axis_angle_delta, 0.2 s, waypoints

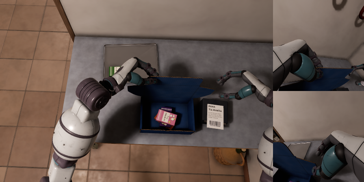R 966 -341 229, 0 73 -68, 100 0 0, 36, tips 21 30 153, 30 86 155, 6 87 155. L 970 -45 305, -1 -83 -56, -100 1 0, 1, tips 21 -47 154, 30 -69 155, 6 -68 155. Base. Camera 633 12 1044, 35 0 -94, 3 -100 1

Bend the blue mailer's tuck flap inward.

right position: 0.0 0.0 0.0; gripper: 3.6; thumb: 0.0 0.0 0.0; index: 0.0 0.0 0.1; middle: 0.0 0.0 0.0
left rotation: 0.03 -1.00 0.00 2.0; gripper: 0.0; thumb: 0.0 -0.5 -0.1; index: 0.0 0.4 -0.1; middle: 0.0 0.3 0.0
base: 0.0 0.0 0.0
